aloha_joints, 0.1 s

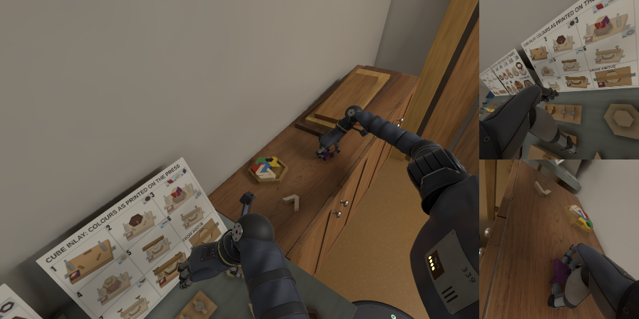R joints -44 49 64 79 95 -82 -71, 222 -668 825, 0 0 -100, 92 39 0, 27, tips 16 18 107, 16 76 108, 7 44 67, -9 40 59, -21 39 54. L joints 106 18 -95 88 70 -78 73, 610 7 1055, 0 0 -100, -100 0 0, 96, tips 15 12 123, 21 -106 124, 4 -106 125, -13 -107 122, -28 -104 102. Torso joints 658. Camera 472 272 1651, 13 -74 -66, -99 -10 -8
[1.843, 0.307, -1.657, 1.531, 1.216, -1.365, 1.276, 1.00, 0.015, 0.012, 0.123, 0.021, -0.106, 0.124, 0.004, -0.106, 0.125, -0.013, -0.107, 0.122, -0.028, -0.104, 0.102, -0.766, 0.847, 1.117, 1.370, 1.655, -1.436, -1.246, 0.28, 0.016, 0.018, 0.107, 0.016, 0.076, 0.108, 0.007, 0.044, 0.067, -0.009, 0.040, 0.059, -0.021, 0.039, 0.054, 0.658]

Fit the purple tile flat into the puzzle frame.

[1.843, 0.308, -1.657, 1.531, 1.216, -1.365, 1.276, 1.00, 0.015, 0.012, 0.123, 0.021, -0.106, 0.124, 0.004, -0.106, 0.125, -0.013, -0.107, 0.122, -0.028, -0.104, 0.102, -0.773, 0.847, 1.130, 1.381, 1.656, -1.444, -1.237, 0.13, 0.017, 0.027, 0.105, 0.017, 0.066, 0.105, 0.007, 0.044, 0.064, -0.010, 0.041, 0.057, -0.021, 0.040, 0.053, 0.658]
